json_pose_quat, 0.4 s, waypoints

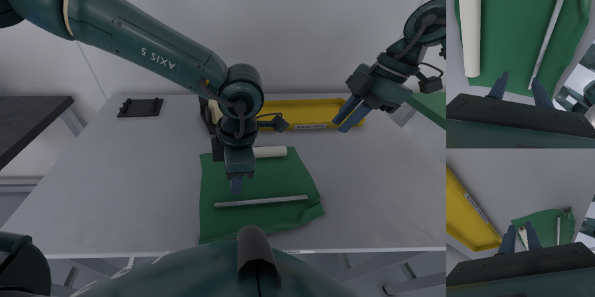R 494 -224 125, -3 26 -96, -99 -15 -1, 22. L 346 21 58, 0 1 -100, -97 -24 -1, 48. Base. Head 8 45. Camera 110 11 390, 70 10 -71, 14 -99 0
{"right": {"position": [0.494, -0.224, 0.125], "rotation": [0.089, -0.752, 0.646, 0.099], "gripper": 0.022}, "left": {"position": [0.346, 0.021, 0.058], "rotation": [0.004, -0.786, 0.618, 0.001], "gripper": 0.048}, "base": [0.000, 0.000, 0.000], "head": [0.139, 0.790]}

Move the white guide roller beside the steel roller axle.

{"right": {"position": [0.494, -0.225, 0.125]}, "left": {"position": [0.473, -0.018, 0.058], "rotation": [0.003, -0.786, 0.618, 0.002]}}
